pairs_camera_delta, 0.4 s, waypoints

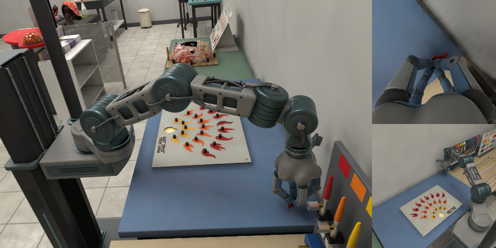R 295 198 764, 17 83 53, -4 54 -84, 6, tips 0 -12 157, 11 0 157, 0 13 157, -14 0 157. Base. Camera 642, -9 -84 -53

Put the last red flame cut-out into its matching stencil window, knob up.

position x=-47 y=-84 z=+107 rotation rx=-0.4 ry=-2.3 rz=-0.8 grip=-6 thumb thumb_x=+0 thumb_y=+9 thumb_z=-5 index index_x=-16 index_y=+0 index_z=-9 middle middle_x=+0 middle_y=-15 middle_z=-9 ring ring_x=+15 ring_y=+0 ring_z=-9 | base forward=+0 left=+0 turn_left=+0.0
